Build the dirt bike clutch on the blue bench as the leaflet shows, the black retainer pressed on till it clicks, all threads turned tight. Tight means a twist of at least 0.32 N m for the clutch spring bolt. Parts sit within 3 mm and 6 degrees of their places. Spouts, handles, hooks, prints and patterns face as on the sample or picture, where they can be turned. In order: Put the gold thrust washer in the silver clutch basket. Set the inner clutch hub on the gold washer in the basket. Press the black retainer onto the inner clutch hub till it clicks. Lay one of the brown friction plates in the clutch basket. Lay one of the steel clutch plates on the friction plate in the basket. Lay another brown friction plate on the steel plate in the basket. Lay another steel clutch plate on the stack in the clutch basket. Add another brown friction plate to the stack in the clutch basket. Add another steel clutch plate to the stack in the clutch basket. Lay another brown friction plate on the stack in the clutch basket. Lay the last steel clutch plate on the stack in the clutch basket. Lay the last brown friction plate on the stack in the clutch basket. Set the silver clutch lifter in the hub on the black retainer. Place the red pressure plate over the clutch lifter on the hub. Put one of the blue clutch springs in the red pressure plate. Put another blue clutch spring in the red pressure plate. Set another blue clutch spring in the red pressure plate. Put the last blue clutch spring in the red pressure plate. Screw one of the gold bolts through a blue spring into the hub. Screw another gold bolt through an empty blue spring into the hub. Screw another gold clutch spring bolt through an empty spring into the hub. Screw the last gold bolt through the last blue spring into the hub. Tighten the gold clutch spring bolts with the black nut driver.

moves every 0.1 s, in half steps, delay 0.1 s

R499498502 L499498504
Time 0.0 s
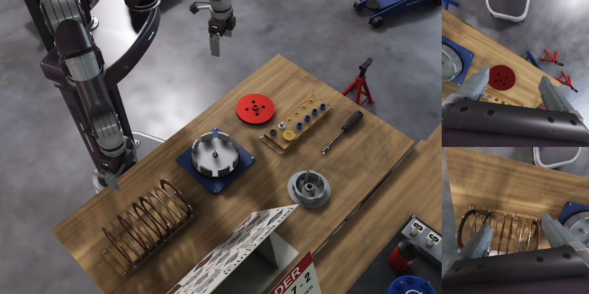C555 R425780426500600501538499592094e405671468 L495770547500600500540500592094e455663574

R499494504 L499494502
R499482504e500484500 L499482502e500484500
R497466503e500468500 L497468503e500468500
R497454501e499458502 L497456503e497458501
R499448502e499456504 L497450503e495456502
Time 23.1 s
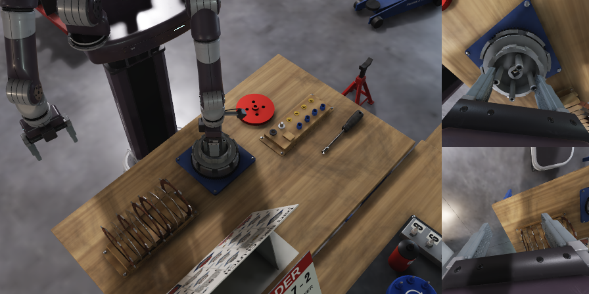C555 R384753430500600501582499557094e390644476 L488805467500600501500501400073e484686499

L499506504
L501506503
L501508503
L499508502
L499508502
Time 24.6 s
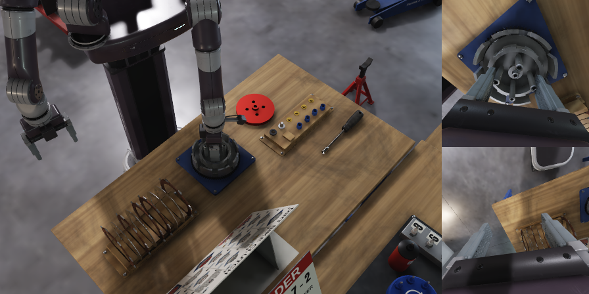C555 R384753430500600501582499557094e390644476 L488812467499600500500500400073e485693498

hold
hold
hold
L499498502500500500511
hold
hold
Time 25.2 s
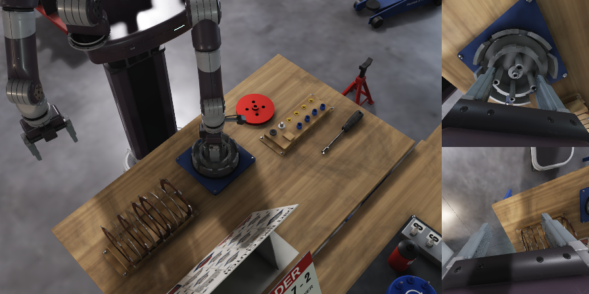C555 R384753430501600501582499557094e390644476 L488812466500600500500500400084e485693498

hold
hold
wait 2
L501496503
L501486503
L501474503
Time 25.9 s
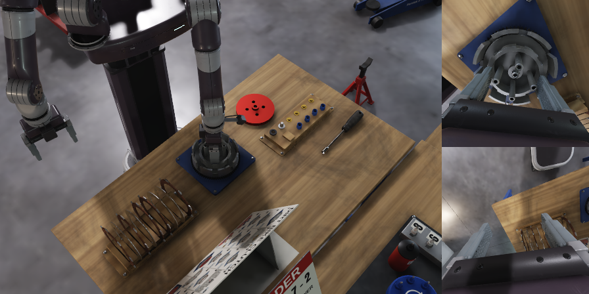C555 R384753430501600501582499557094e390644476 L488812467500600500500500400084e485692498

L501464503
L505460504500498500494
L528468516500488500500
L556480528500478500489
L584498539500466500500
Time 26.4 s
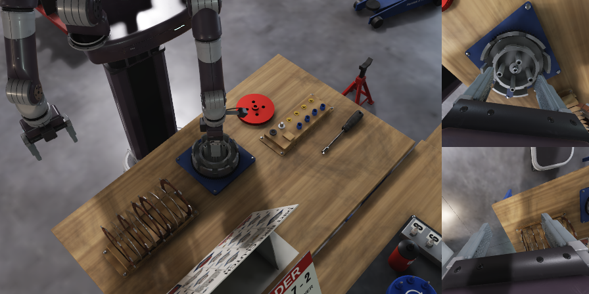C555 R384753430501600501582499557094e390644476 L492803468500600500506500400069e489684501

L603516550500456500491
L609526552501454498500
L607530552501452498490
L606534549501452498500
L602538548501454498492
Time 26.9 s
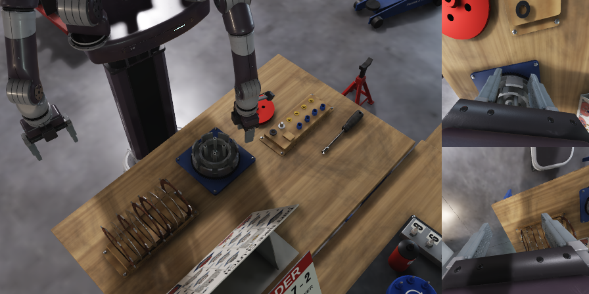C555 R384753430501600501582499557094e390644476 L520809481499600500545500411050e510689508

L594538545501456498500
L582534539499462497500
L548520525499478497500
L516506510
hold
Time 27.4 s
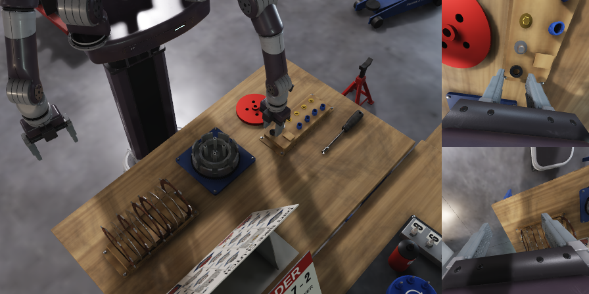C555 R384753430500600501582499557094e390644476 L539817490500600499570500429042e521696514

hold
hold
hold
L502514505500500500496
L502526505502500501490
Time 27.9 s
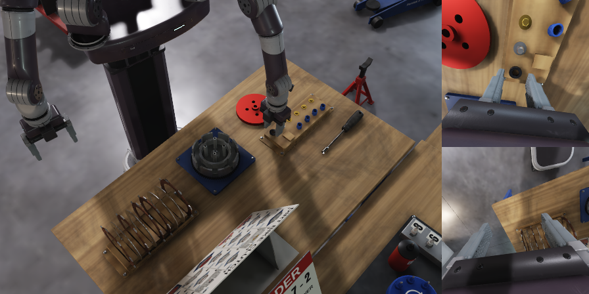C555 R384753430500600501582499557094e390644476 L539817490500600500570499429042e521697514

L501522504
L499508502500500500468
hold
hold
hold
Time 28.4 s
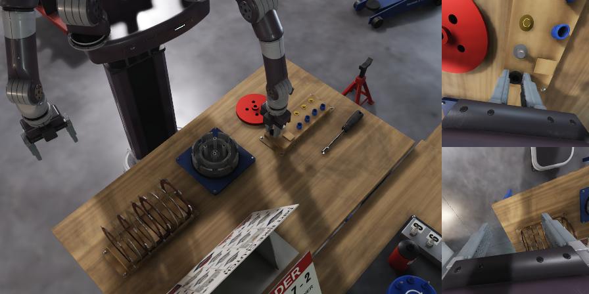C555 R384753430500600501582499557094e390644476 L539821491500600500570500429025e521700514

hold
L501490503
L497478501
L479460493
L457450483
L429450472500500500500
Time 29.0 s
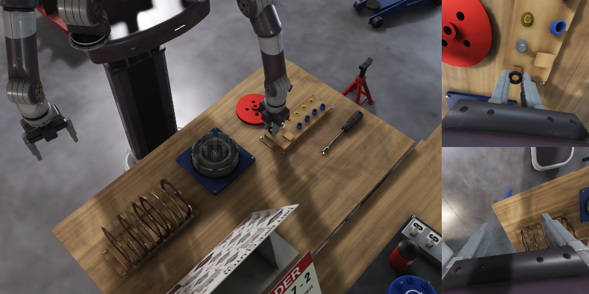C555 R384753430500600501582499557094e390644476 L535814489500600500570500429025e518693512

L408454460
L399460457
L395466455
L395474455
L397478454
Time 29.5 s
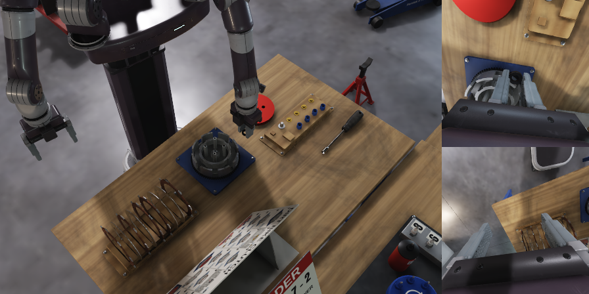C555 R384753430500600501582499557094e390644476 L509804476501600500570500429025e499684504

L402480458
L413486464
L437504474
L462518483
L481516493
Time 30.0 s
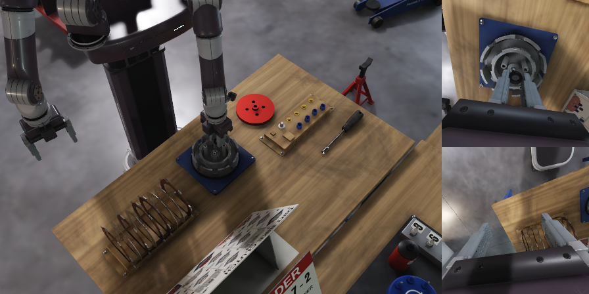C555 R384753430501600501582499557094e390644476 L488804467500600501570500429025e485685500

hold
hold
hold
hold
L499502502
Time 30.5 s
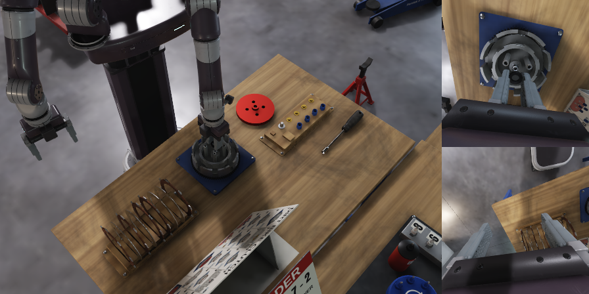C555 R384753430501600501582499557094e390644476 L488804467500600500570500429025e484686500

L499506502
L501510503
L501510503
L501508503
L501510503
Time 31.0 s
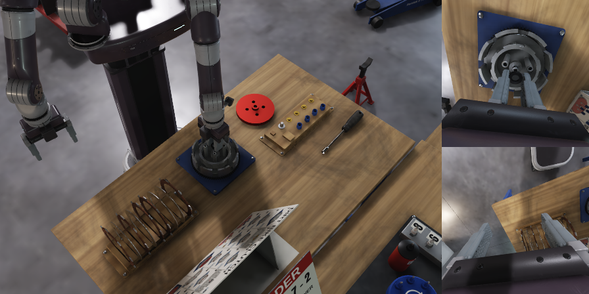C555 R384753430500600501582499557094e390644476 L488807467500600500570500429025e484688499

L501510503
L499510502
L499508502
L501510503
L501510503
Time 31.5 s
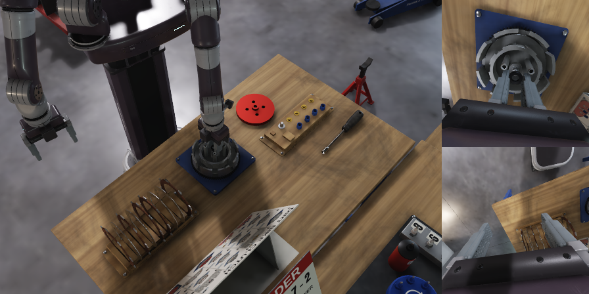C555 R384753430501600501582499557094e390644476 L488810467500600500570500429025e484691499

L501510503
L501508503
L501510504
L499510504
L499510502
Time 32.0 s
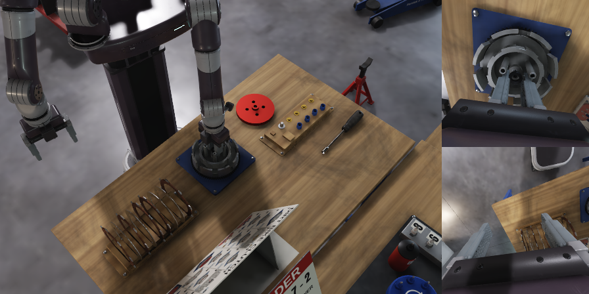C555 R384753430501600501582499557094e390644476 L488814467500600500570500429025e484694498

L501508503
L501510503
L501512503
L499510502
L499508502
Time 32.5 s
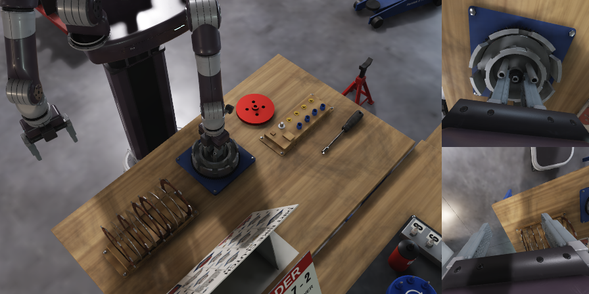C555 R384753430500600501582499557094e390644476 L488817467500600500570500429025e485697498

L499508502
L499498502
hold
hold
hold
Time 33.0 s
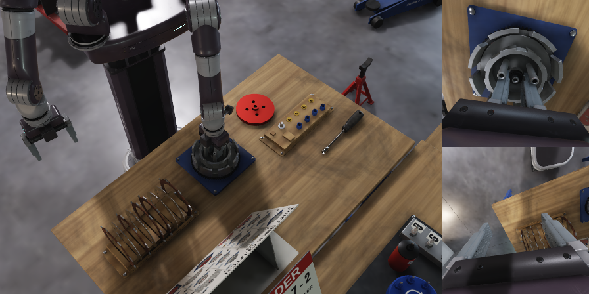C555 R384753429500600501582499557094e390644476 L488817467500600500570500429025e484697498

hold
hold
L501502503
L501506503
L501510503
L501514503
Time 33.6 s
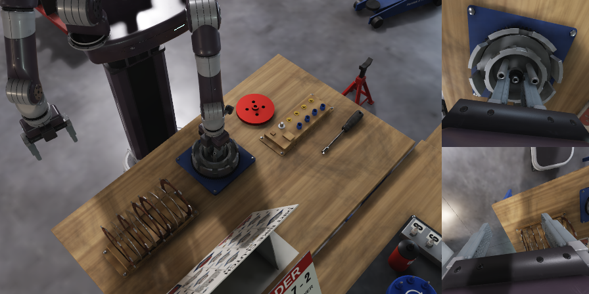C555 R384753430501600501582499557094e390644476 L488817467500600500570500429025e485697498

L501518503
L499520502
L499522502
L501520503
hold
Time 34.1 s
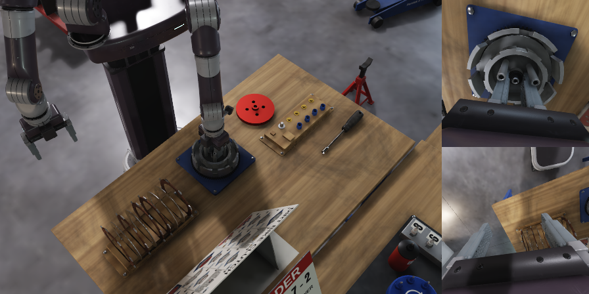C555 R384753430501600500582499557094e390644476 L488818467500600500570500429025e485698498

hold
L501514503
L501506503
L501500503
L501494503
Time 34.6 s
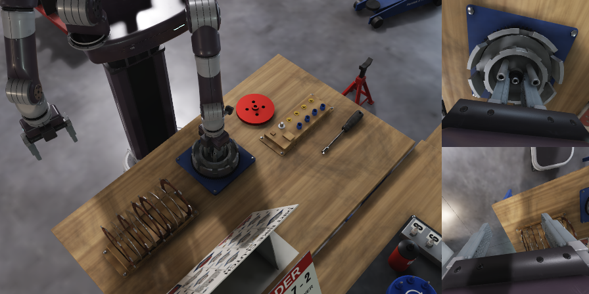C555 R384753430501600501582499557094e390644476 L488818467500600500570500429025e485698498

hold
hold
hold
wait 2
L501498503
hold
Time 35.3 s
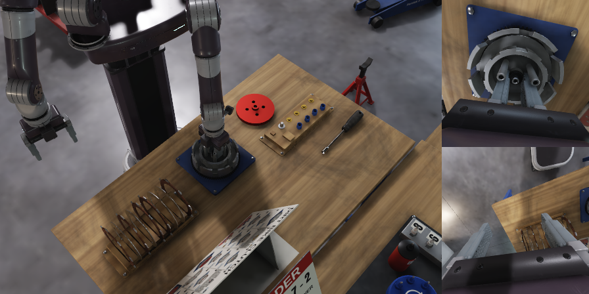C555 R384753430501600501582499557094e390644476 L488818467500600500570500429025e485697498

hold
hold
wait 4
L501498503500500500510
L501498503500500500508
hold
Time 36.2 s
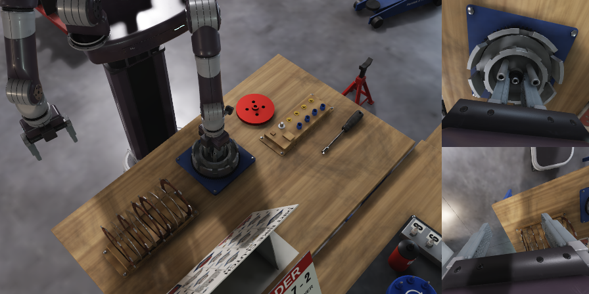C555 R384753430501600501582499557094e390644476 L488817467500600500570500429033e485697498

hold
hold
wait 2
R503500503497500501493 L499496502
R520516505482502502500 L501476503
R539532505467504503484 L501452504
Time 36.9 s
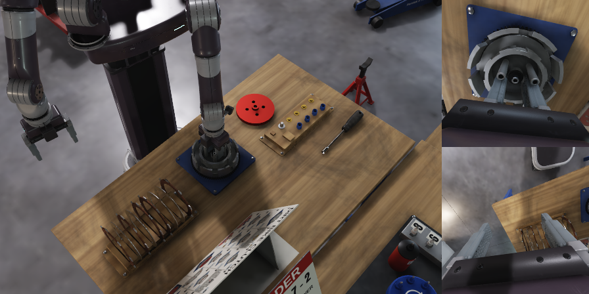C555 R385755429500600496582503557094e391644477 L488816466500600500570500429033e485696498

R554540508456506500500 L502426505
R558544509450506498475 L504408508500500500516
R560546510449504495500 L514402515496500505500
R563546507449502489491 L523404525490500511523
R570544507449500482500 L531408532486500516500
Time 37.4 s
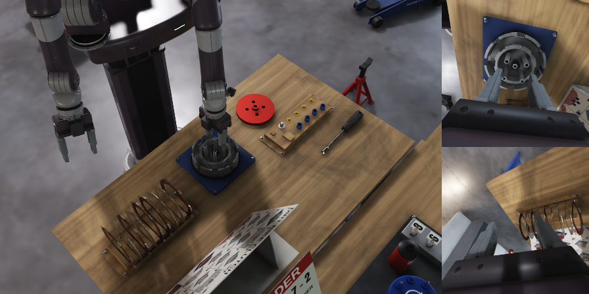C555 R400767431502589454585522547060e397651480 L491792470496600495570499429068e487674505

R569544509452498479489 L535410533486500516518
R575550511458490475500 L536412536486500516500
R583558512463478472488 L533416534486500516508
R587562511471472469500e513620475 L526430528489500513500e517468537
R589562512476470464488 L519450519492500510500
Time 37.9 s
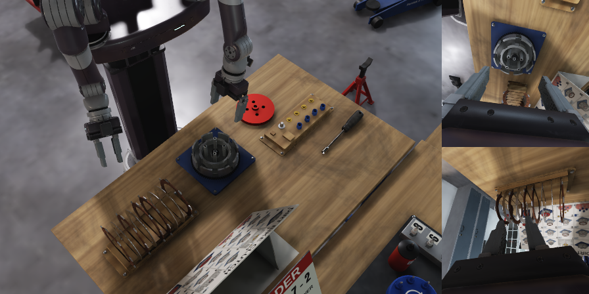C555 R420783433527564428585519550037e404677472 L500770478483597482570499429094e495655522

R587562513479468461500 L509474511
R583560516483468463493 L502490505
R571552514488470466500
R557542513493476472500
R532522511496486482500e500556475 Le501500496
